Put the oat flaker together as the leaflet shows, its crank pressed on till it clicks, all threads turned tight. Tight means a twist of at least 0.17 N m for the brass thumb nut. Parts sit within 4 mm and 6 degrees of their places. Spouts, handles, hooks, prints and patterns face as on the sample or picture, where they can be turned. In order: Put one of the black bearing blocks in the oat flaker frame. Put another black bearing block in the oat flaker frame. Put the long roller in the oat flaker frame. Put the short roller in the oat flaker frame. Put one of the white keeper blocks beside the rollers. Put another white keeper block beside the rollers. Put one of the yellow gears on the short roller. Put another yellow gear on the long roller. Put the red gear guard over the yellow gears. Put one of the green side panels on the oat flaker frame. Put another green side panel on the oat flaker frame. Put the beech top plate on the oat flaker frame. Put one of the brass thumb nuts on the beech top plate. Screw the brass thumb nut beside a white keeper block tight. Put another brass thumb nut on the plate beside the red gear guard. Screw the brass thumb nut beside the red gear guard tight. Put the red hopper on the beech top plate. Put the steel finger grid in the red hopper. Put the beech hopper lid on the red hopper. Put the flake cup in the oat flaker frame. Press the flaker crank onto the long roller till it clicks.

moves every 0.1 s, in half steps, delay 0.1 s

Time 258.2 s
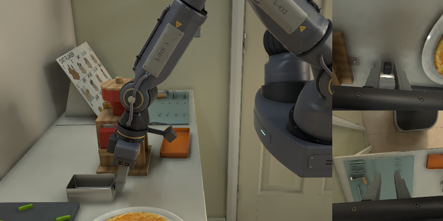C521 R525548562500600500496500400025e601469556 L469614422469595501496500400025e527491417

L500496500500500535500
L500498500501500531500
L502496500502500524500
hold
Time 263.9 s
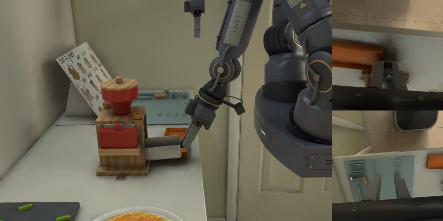C521 R525548562500600500496500400025e601469556 L508607461455589502496500400015e558480464

L491500498
L491498498
hold
hold
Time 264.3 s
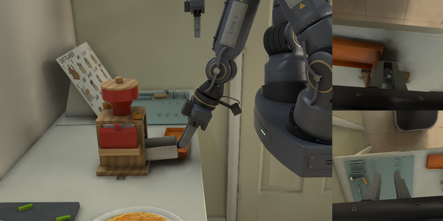C521 R525548562500600500496500400025e601469556 L506607462455589502496500400015e557481464

hold
L496500499499500502500
L487502499499500504500
L473504498499502506500
L463504499501502506500
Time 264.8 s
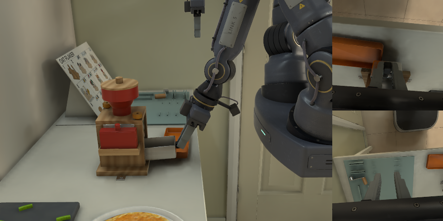C521 R525548562500600500496500400025e601469556 L504608462454589501496500400015e556482465

L452504499501500506500
L449504500501500506500
L447504501500500510500
L447506501500500510500
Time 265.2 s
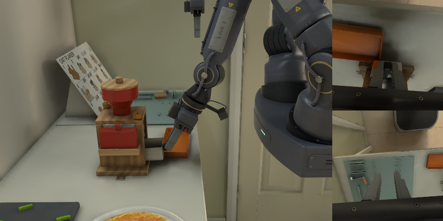C521 R525548562500600500496500400025e601469556 L494609462450587502496500400015e549485465

L451504500500500508500
L455502501
L467500500
L481500498
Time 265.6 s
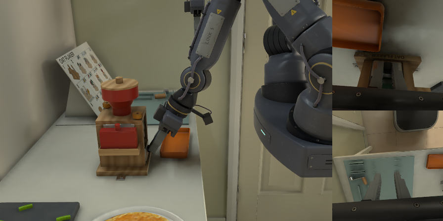C521 R525548562500600500496500400025e601469556 L483611462447585502496500400015e545489464

hold
hold
hold
L501498498
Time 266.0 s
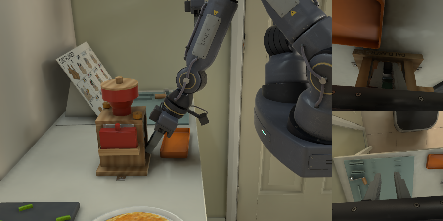C521 R526548562500600500496500400025e601469556 L483611462447585502496500400015e544489464

hold
hold
hold
L501498498
hold
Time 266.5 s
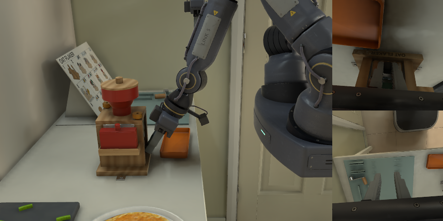C521 R525548562500600500496500400025e601469556 L483611462447585502496500400015e544489464

hold
hold
L502498500500500500510
L502498500500500500507
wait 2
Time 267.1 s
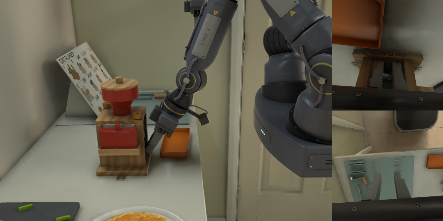C521 R525548562500600500496500400025e601469556 L483611462447585502496500400016e545489464

hold
hold
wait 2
R494500510 L512494497
R483504525 L524488496
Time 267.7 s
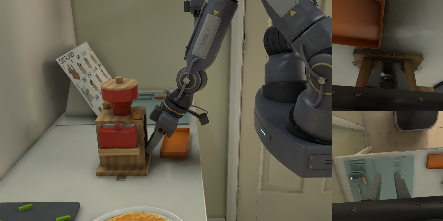C521 R525548562500600499496499400025e600469555 L483611462447585502496500400022e545488465

R468512545501498496500 L548474495
R453520563502496491500 L569460487500500498500
R446530573502496489500 L576442473500500492500
R443538578503494487510 L573428460501500485500
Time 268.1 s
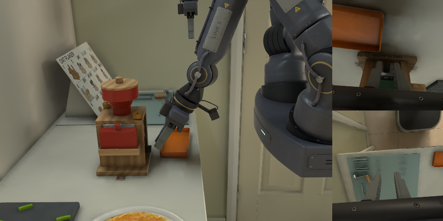C521 R517551573504600500498500400025e582467548 L494604461448585502495500400022e556480461

R444546575503494487500 L559418447500500482500
R446550575503494485500 L549416437499498480500
R448554574501494485500 L539416431499498478500
R449560572501492487500 L534416426499500478500
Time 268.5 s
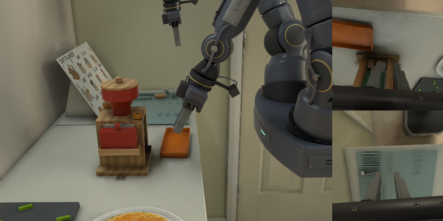C521 R506561589515599501502501400032e554476547 L505588450459591502496501400022e572466441

R453566569503494487500 L526416420497500478500
R456570566503494485500 L523420414497500478500
R460576563501494485500 L520422411497500478500
R465580558501494487500 L517428409499500480500
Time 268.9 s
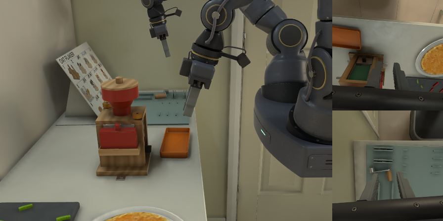C521 R496575603526597503507501400035e535495555 L510571434474596502495501400022e585463419

R475580549501494487500 L514434412498500482500
R485574541502494489500 L513444417498498482500e518514420
R494576534502496491500 L514446412498498482500e514508466
R503586530502498491500 L515444402497500480500
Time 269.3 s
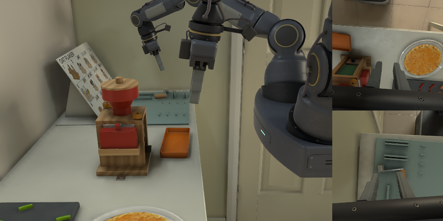C521 R491592613535594504511500401035e526514562 L513559418487599502496501400022e589465402

R511578520501498494500 L516446397498500482500
R515556511 L518454395496498484500
R511528502 L519466409498498490500
R508510498 L517478432499500494500
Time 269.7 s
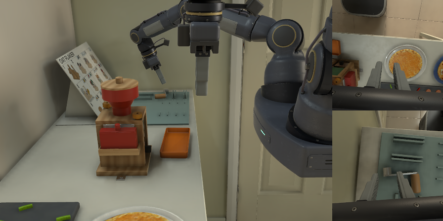C521 R493606617538592504512500401035e524523565 L515549397499600501496501400022e590465405

L511490462
hold
L503498495
hold
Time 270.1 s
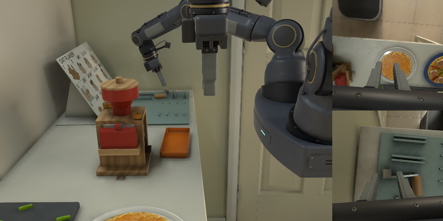C521 R493607617538592505512500401035e524523565 L517548391500600501496501400022e590465405

hold
R506506501
R511516502
R517532502
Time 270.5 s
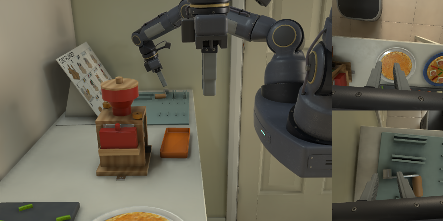C521 R494609617538592505512500401035e524523565 L517548391500600500496500400022e590465405

R519540502500500502500
R517536502
R513524501
R508512500
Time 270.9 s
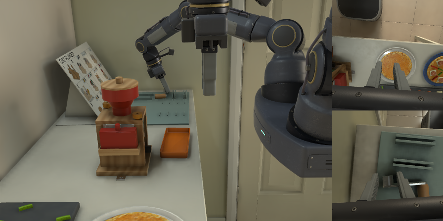C521 R497616618537593505512500401035e524525566 L517548391500600500496500400022e590465405

hold
hold
R500498500500500500479
hold
R501498498
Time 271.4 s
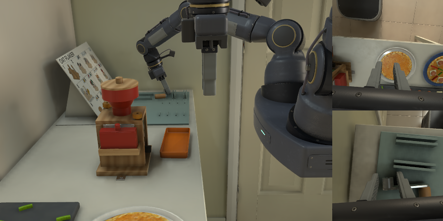C521 R497617618537593505512500401035e524525566 L517548391500600500496500400022e590465405

hold
hold
R502498500
hold
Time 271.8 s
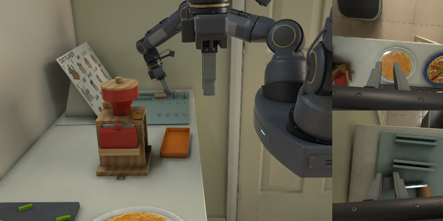C521 R497616618537593505512500401020e524525566 L517548391500600500496500400022e590465405

hold
R502484500
R501466494
R496448468500506500500
R489440439502514501500e496446458
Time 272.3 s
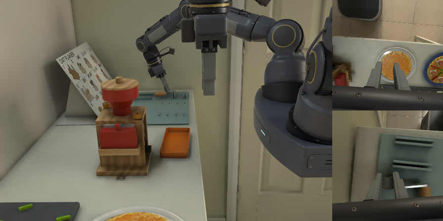C521 R497611616537593504511500401020e524520564 L517548391500600500496500400022e590465405

R486448417504524501500e493448446
R485464411504532499500
R484476409504538499500
R485480413504540499500
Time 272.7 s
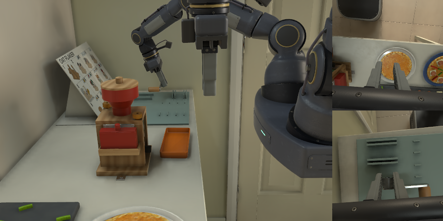C521 R493603598538593500490504401020e523511554 L517548391500600500496500400022e590465405

R485482413504540499500
R485486413503538497500
R483488414503538497500
R486488415505538497500
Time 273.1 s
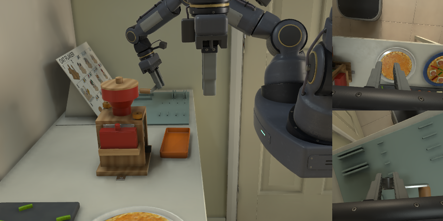C521 R490600581538592492463508407020e523507546 L517548391500600500496500400022e590465405

R485488413505540497500
R486488415505538495500
R485490413505538495500e492496457
R485492413504538493500e491500455
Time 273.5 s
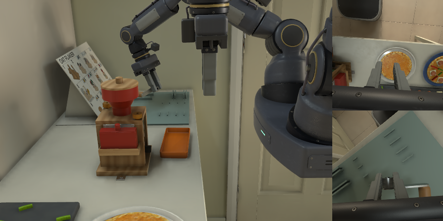C521 R486598563538591486440513421020e522504537 L517548391500600500496500400022e590465405

R486492415504538493500e494500458
R484492417504538493500
R486492415504538493500
R486492415504536491500
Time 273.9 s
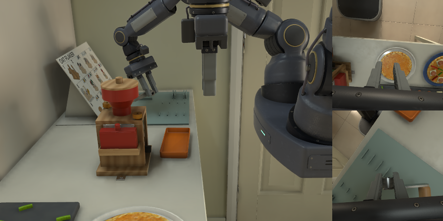C521 R483597545539590479422520441020e521504528 L517548391500600500496500400022e590465405

R485492413504538491500
R484494415506538490500
R486494417506538490500
R486494415505536488500
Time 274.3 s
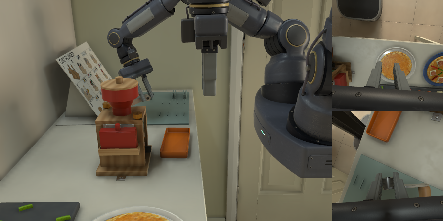C521 R479596527539588472411528465020e520505521 L517548390500600500496500400022e590465405

R484494415503536489500
R485494413505536486500e495516460
R485494413505536486500e496516458
R484496409505532488500
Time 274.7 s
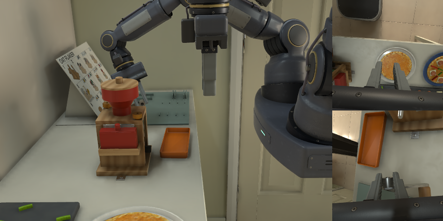C521 R476595509539585465408538490020e520507513 L517548390500600500496500400022e590465405

R485496403502526491500
R487496404501516494500
R490496426501508498500
R496498450
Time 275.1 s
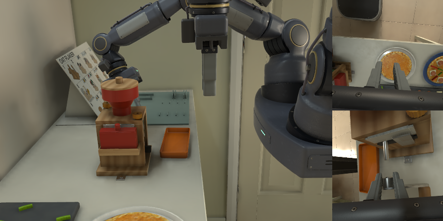C521 R473595490539584462410543503020e520510505 L517548390500600500496500400022e590464405

R501498477
hold
hold
hold
hold
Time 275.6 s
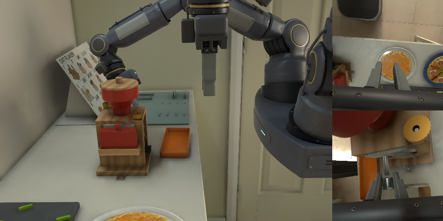C521 R472595487538584462410542503020e520510504 L517548390500600500496500400022e590464405

hold
R501498506
hold
hold
hold
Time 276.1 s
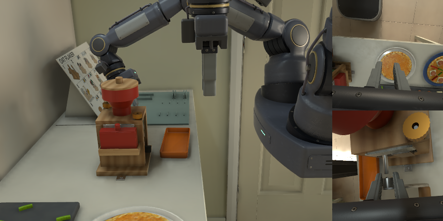C521 R472595488538584462409542503020e520510504 L517548390500600500496500400022e590464405

hold
R504498499498500500500
R505498495
R504498491
R502498489
R502498489
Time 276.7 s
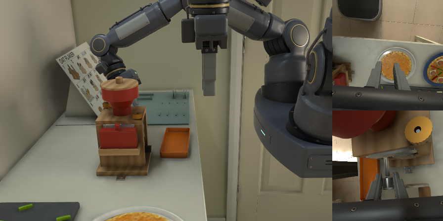C521 R473595486538584461409542503020e520510504 L517548390500600500496500400022e590464405

R502498489
R501498487
R502498489
R502498489
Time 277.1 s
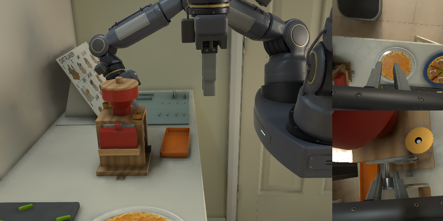C521 R473595483538584461410543503020e520510503 L517548390500600500496500400022e590464405

R502498489
R502498489
R502498489
hold
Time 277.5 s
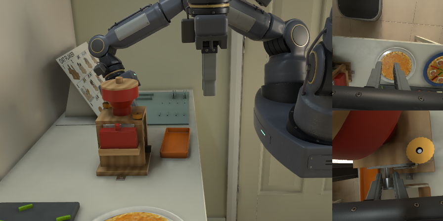C521 R472595481538584461410542503020e521510502 L517548390500600500496500400022e590464405

hold
hold
R501498487
R501498479
R501498477
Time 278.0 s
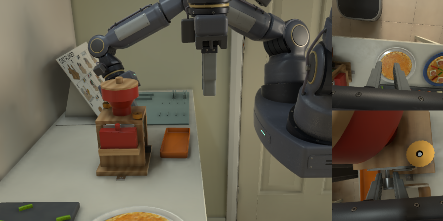C521 R472595481538584462410543503020e521511501 L517548391500600500496500400022e590464405

hold
hold
R502498473
R502498467
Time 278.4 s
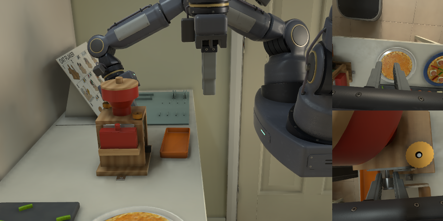C521 R472595481539584463410543503020e520511501 L517548391500600500496500400022e590464405

R502498465
hold
hold
hold
hold
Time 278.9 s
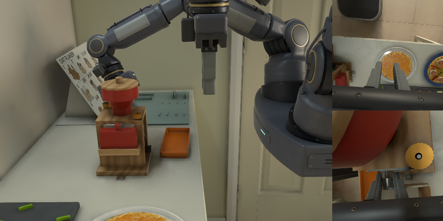C521 R472595481539585464410543504020e521511500 L517548391500600500496500400022e590465405

hold
R502498458
R501498452
R501498452
hold
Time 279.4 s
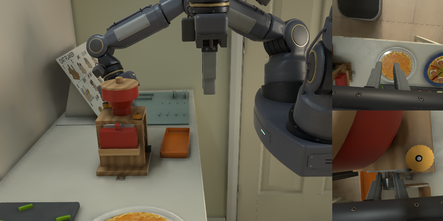C521 R472595481539585465410543504020e521512500 L517547391500600500496500400022e590465405

hold
R502498456
R502498467
R502498481e500500500
R502500493
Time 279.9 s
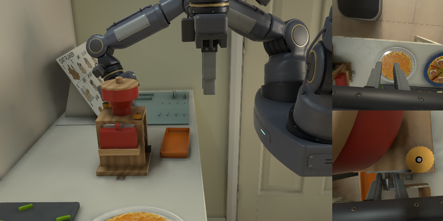C521 R472595480539585465410543504020e521512500 L517548391500600500496500400022e590465405

R503500503
R503500503
hold
hold
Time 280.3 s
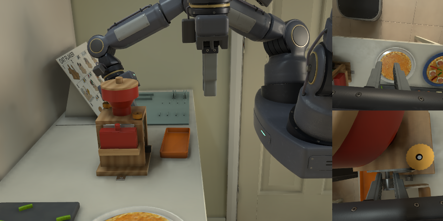C521 R472595480538584462409542503020e521511500 L517548390500600500496500400022e590465405

R503500503
R504500507
hold
hold
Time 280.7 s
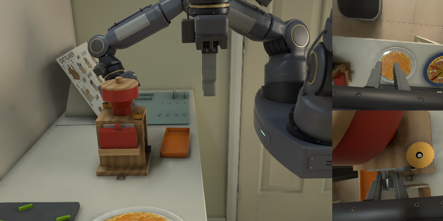C521 R472595481538584461409542503020e521511501 L517548390500600500496500400022e590465405

hold
R502500500
R501500498
hold
R501500498498500500510
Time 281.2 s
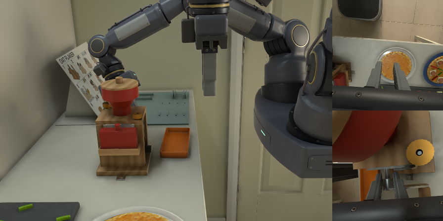C521 R472595481538584462410543503020e521511501 L517548390500600500496500400022e590465405

R501500498498500500508
hold
hold
R502498501
R498486507
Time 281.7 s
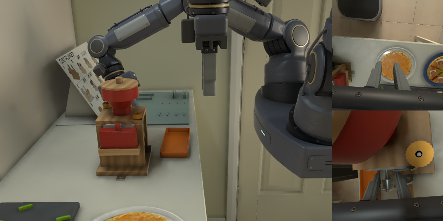C521 R472595481538584461410543503028e521511501 L517548390500600500496500400022e590465405

R491472514
R483450525505500505500
R482432535511500510500
R486414545516500517500
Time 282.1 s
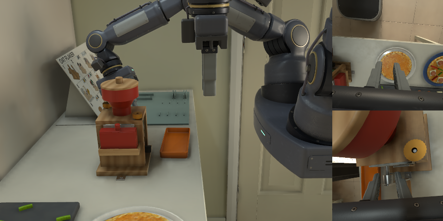C521 R470588484536586463409541504028e522507503 L517548390500600500496500400022e590465405

R493408549522500522500
R501408547524500523500
R506412542522500522500e554438485
R509436531514500515500
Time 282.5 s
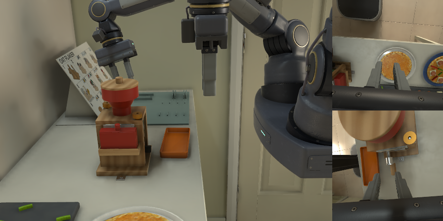C521 R468569494523594476404526509028e532493501 L517548390500600500496500400022e590465405

R509458519508500506500
R506480509
hold
hold
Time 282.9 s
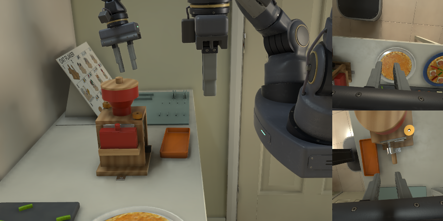C521 R469562497519596481403521510028e535490501 L517548390500600500496500400022e590465405

hold
hold
hold
hold
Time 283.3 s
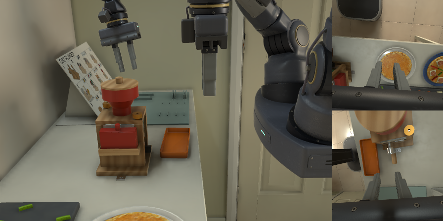C521 R469562497519596481403521510028e535490501 L517548390500600500496500400022e590464405

hold
hold
hold
hold
